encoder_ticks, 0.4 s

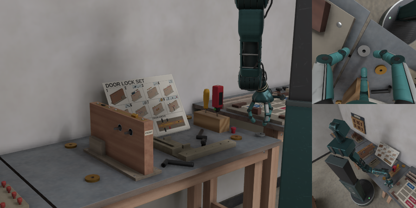R joints 83 20 73 -25 -61 -139, 97 -472 80, 0 0 -100, 47 88 0, 63, tips 0 -50 155, 30 18 153, -30 17 153. Torso joints 748. Base. Camera -192 1385 592, 40 -89 -23, -91 -41 0
2993,2273,2879,1766,1359,464,63,0,-50,155,30,18,153,-30,17,153,748,0,0,2048

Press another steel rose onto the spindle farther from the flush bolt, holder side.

2994,2270,2881,1769,1362,457,53,0,-35,153,31,17,153,-30,17,153,748,0,0,2049
